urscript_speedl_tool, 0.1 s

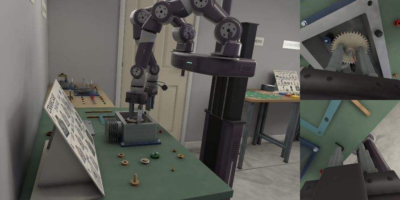R 26 347 1294, 1 100 0, 38 0 92, 38. L -43 342 1077, 0 100 0, 97 0 -23, 30. Base. Camera 426, 2 23 97, 100 -8 0

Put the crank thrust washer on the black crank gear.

speedl(in_tool([0.000, 0.000, 0.000, 0.00, 0.00, 0.00]), a=5) # right
rq_move(152) # right
speedl(in_tool([0.001, 0.001, -0.102, -0.02, 0.01, 0.00]), a=5) # left
rq_move(173) # left
set_base([0.000, 0.000, 0.00])
